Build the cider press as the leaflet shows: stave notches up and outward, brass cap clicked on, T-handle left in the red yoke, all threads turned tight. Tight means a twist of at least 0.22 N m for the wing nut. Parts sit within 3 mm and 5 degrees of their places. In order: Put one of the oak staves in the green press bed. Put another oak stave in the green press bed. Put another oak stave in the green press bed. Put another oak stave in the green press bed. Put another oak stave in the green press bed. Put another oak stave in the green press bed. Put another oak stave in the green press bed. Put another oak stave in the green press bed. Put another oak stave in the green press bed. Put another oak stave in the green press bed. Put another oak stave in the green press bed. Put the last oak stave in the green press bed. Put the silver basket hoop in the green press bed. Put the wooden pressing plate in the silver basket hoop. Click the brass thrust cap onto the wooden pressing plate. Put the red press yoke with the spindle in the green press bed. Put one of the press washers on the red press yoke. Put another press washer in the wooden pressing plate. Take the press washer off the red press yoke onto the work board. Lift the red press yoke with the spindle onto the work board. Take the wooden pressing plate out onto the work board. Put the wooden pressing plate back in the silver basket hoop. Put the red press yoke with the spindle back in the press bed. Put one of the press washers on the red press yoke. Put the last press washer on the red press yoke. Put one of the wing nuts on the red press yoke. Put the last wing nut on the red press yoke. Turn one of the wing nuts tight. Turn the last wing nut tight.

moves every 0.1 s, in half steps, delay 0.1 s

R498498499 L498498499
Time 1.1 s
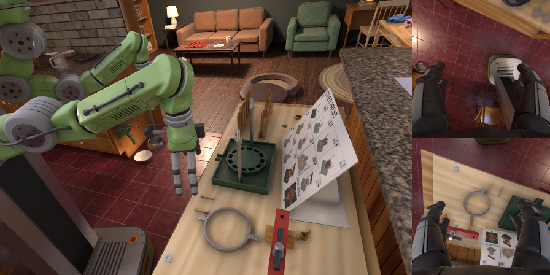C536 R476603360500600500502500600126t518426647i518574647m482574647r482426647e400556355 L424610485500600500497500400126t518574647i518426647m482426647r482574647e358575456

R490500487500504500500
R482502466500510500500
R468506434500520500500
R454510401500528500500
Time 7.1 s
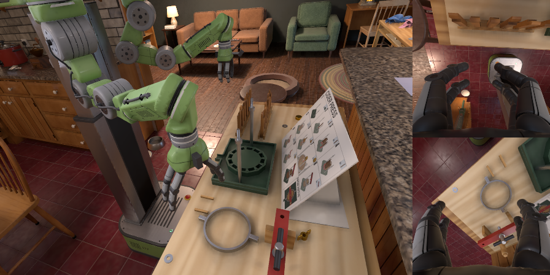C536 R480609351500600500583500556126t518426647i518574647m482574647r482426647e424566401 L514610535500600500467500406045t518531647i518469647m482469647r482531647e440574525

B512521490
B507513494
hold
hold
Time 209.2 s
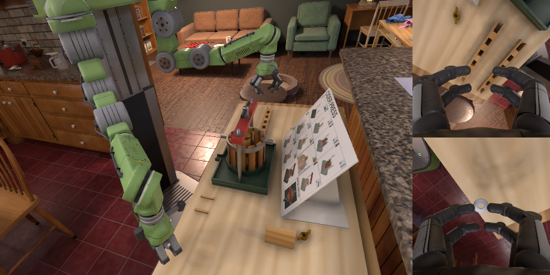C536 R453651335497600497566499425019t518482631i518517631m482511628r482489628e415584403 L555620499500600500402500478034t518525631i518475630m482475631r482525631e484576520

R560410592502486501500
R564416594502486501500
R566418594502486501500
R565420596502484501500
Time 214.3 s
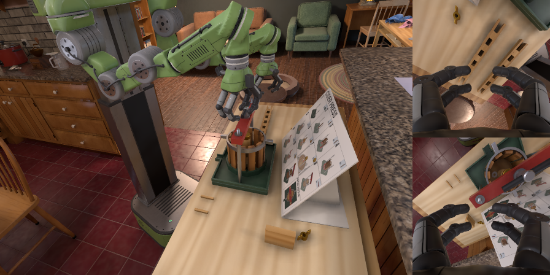C536 R514589397501600498582500558035t518474631i518525631m482526631r482474630e446552428 L556620499500600500402500478034t518525631i518475630m482475631r482525631e484576520

R498530495
hold
hold
R496498500500500500500
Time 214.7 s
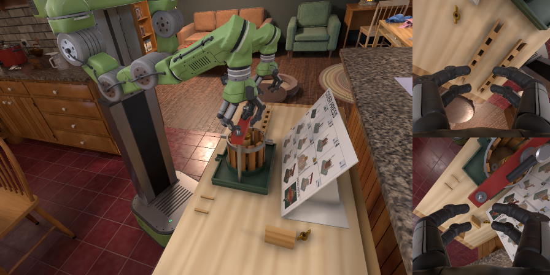C536 R515595394502600496587500549035t518474631i518525631m482526631r482474630e447557427 L556620499500600500402500478034t518525631i518475630m482475631r482525631e484576520

hold
hold
R497516501
R497534501
R497546501
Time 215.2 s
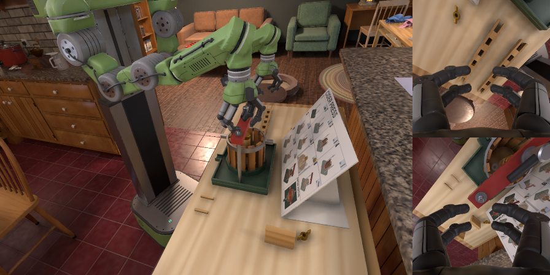C536 R515597394502600496587500549035t518474631i518525631m482526631r482474630e447557427 L556620499500600500402500478034t518525631i518475630m482475631r482525631e484576520

R496544500
R496534500
R496520500
R497508501
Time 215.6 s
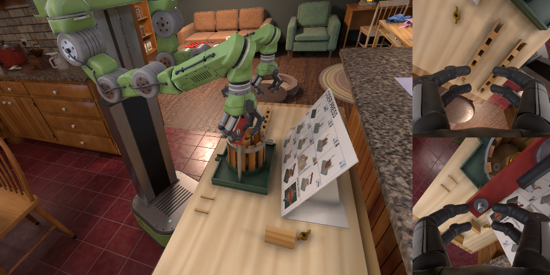C536 R515605394502600496587500549035t518474631i518525631m482526631r482474630e446564428 L556620499500600500402500478034t518525631i518475630m482475631r482525631e484576520

R497502501
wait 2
Rt500507500i500495500m500494500r500505500
Ri500490500m500489500r500511500
Ri500495500m500495500r500507500
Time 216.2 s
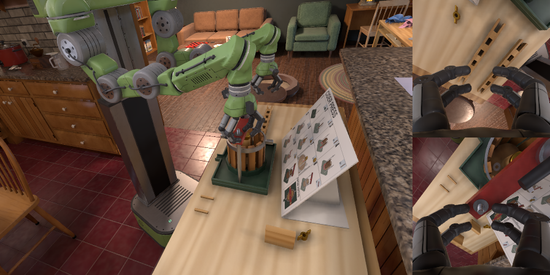C536 R515606394502600496587500549033t518476630i518524630m482525631r482475630e446565428 L556620499500600500402500478034t518525631i518475630m482475631r482525631e484576520

Ri500495500m500495499r500505500
Rt500501500i500497500r500503500
Rt500502500m500497500
Rt500499500i500499500m500499500r500501500
Rt500501499i500496498m500497498r500503498
Ri500495498m500496498r500504498
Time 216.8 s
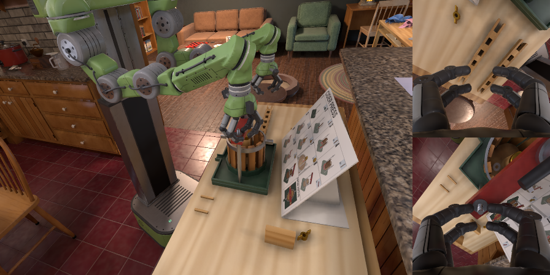C536 R515606394502600496587500549020t518481630i518517630m482516630r482485630e446565428 L556620499500600500402500478034t518525631i518475630m482475631r482525631e484576520

Rt500504499i500494498m500495498r500505498
Ri500494498m500496499r500504499
hold
hold
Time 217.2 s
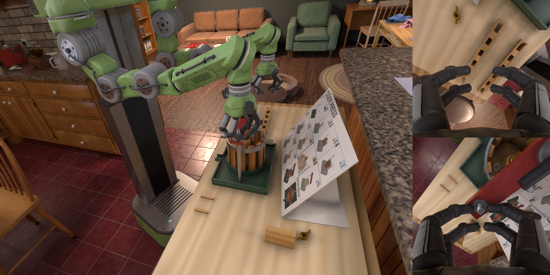C536 R515606394502600496587500549019t518481631i518517631m482510628r482490628e446565428 L556620499500600500402500478034t518525631i518475630m482475631r482525631e484576520

Ri500493497
hold
R496498500
R496494500i500494498m500500501r500499501
R496488500t500502499i500495498m500501501
R496482500i500496498m500502501r500498501
R496478500m500502501r500498501
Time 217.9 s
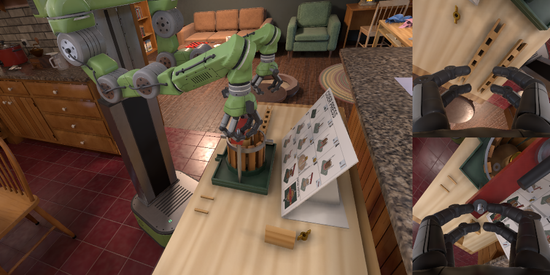C536 R515605394502600497587500549019t518482631i518517631m482510629r482490629e446564428 L556620499500600500402500478034t518525631i518475630m482475631r482525631e484576520

R496476500t500501499i500497499m500502501r500498501
R496472500m500502501r500498501
R496470500
R493470495
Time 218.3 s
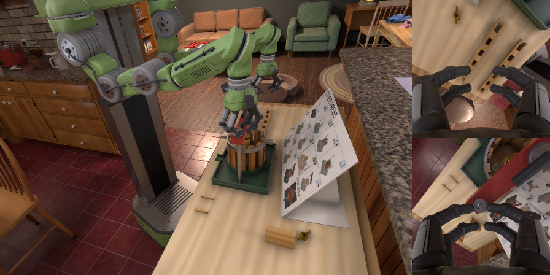C536 R515600395502600496587500549019t518481631i518516631m482512630r482488630e446561428 L556620499500600500402500478034t518525631i518475630m482475631r482525631e484576520

R489468486
R479480469t500502499i500496498m500499499r500501499
R465506450500502500500t500503499i500495498m500498499r500502499
R456534437t500504499i500494498m500497499r500503499
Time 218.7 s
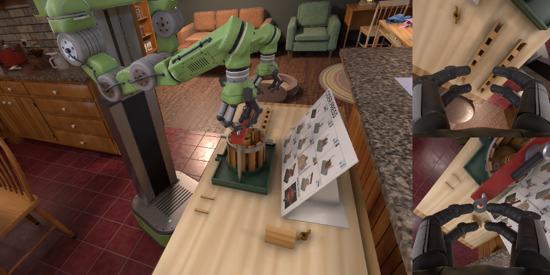C536 R513595392502600496587500549019t518481631i518516631m482513630r482487630e446557426 L556620499500600500402500478034t518525631i518475630m482475631r482525631e484576520

R449552432t500505498i500493497m500497499r500503499
R450564434
R451570437t500504498i500494497m500500501r500500501
R453574442t500503499i500495498m500501501r500499501e471542481
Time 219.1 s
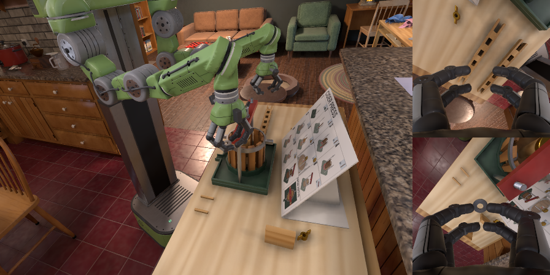C536 R504604378502600496587500549019t518481631i518516631m482510629r482490629e440565421 L556620499500600500402500478034t518525631i518475630m482475631r482525631e484576520

R452576446m500502501r500498501
R453578449i500496498
R455580449
R455578449
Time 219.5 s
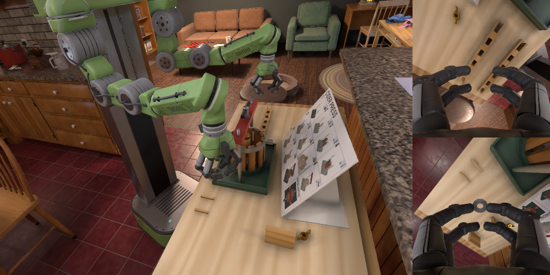C536 R495620367502600497587500549019t518481632i518516631m482511630r482489630e434574416 L556620499500600500402500478034t518525631i518475630m482475631r482525631e484576520

R456580450t500502499i500497499
R457582453
R458584455m500501501
R463588460r500499501
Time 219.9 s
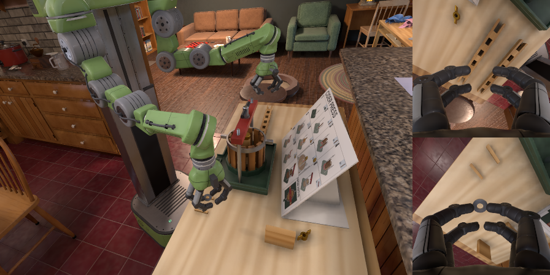C536 R486637357502600497587500549019t518481631i518516631m482512630r482489630e430582412 L556620499500600500402500478034t518525631i518475630m482475631r482525631e484576520

R467590466498498499500m500501500
R477586477r500499500
R488574488
R497550497
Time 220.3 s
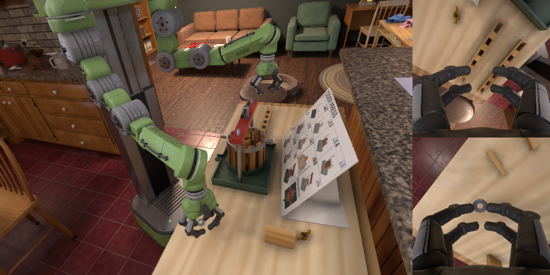C536 R480656349502600497587500549019t518481631i518516632m482513630r482488630e427587409 L556620499500600500402500478034t518525631i518475630m482475631r482525631e484576520

R497522501
hold
hold
hold
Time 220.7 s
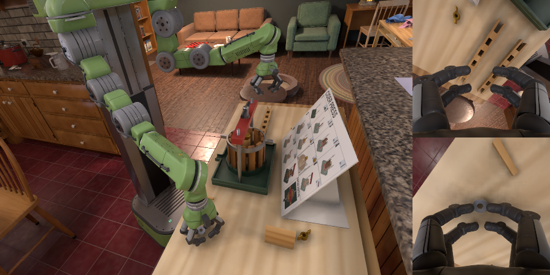C536 R479662349502600496587500549019t518481631i518516632m482513630r482488630e427589409 L556620499500600500402500478034t518525631i518475630m482475631r482525631e484576520

hold
R500498500
R502498501
hold
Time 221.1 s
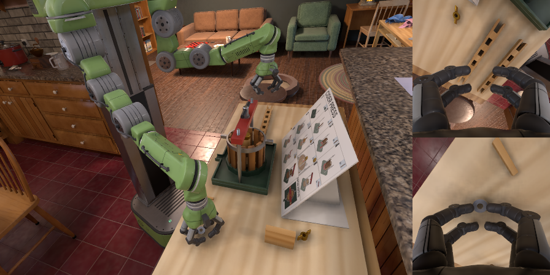C536 R479662349502600496587500549019t518481631i518516632m482513630r482488630e427589409 L556620499500600500402500478034t518525631i518475630m482475631r482525631e484576520

hold
hold
R497504503
R496508505
R496510505
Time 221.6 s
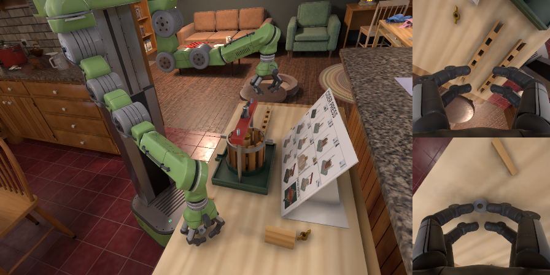C536 R479663349502600496587500550019t518481631i518516632m482513630r482488630e427589409 L556620499500600500402500478034t518525631i518475630m482475631r482525631e484576520

R498508504
R499506502
hold
hold
